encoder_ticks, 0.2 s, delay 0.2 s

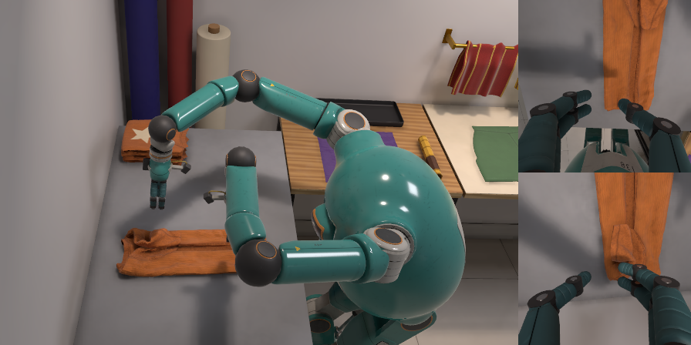R joints 122 50 -90 73 107 -79 -44, 614 -114 140, 7 7 -100, -2 100 7, 37, tips 0 -28 145, 12 27 146, -12 26 146. L joints 122 52 -73 114 -74 91 0, 405 42 183, 1 0 -100, 1 -100 0, 38, tips 0 28 146, 12 -27 146, -12 -27 147. Torso joints 406. Base. Camera 484 1099 1290, -9 -76 -65, -100 5 9
3436,2617,1018,2880,3266,1146,1551,37,0,-28,145,12,27,146,-12,26,146,3437,2637,1221,3343,1207,3086,2051,38,0,28,146,12,-27,146,-12,-27,147,406,0,0,2048

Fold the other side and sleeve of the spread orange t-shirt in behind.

3340,2651,1075,2885,3320,1228,1493,38,0,-28,145,12,27,146,-12,26,146,3436,2637,1221,3344,1206,3085,2051,38,0,28,146,12,-26,146,-12,-26,147,406,0,0,2048
